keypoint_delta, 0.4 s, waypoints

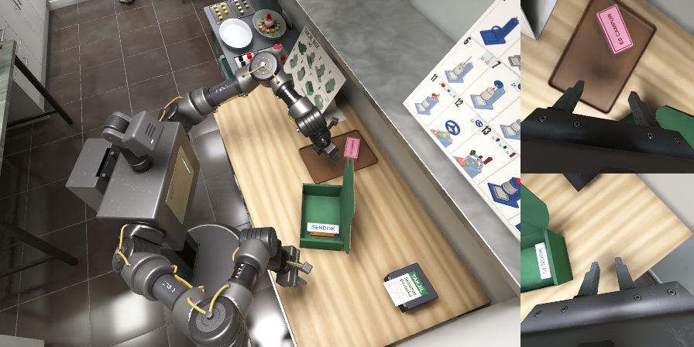R 46 1030 263, 47 88 -8, -15 0 -99, 29. L 184 1054 754, 29 93 21, 59 0 -81, 80. Base. Camera 1183, -7 84 54, 100 9 0

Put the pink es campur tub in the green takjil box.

R515500527498500507503500507 L489501536501499507491499500 B500500465
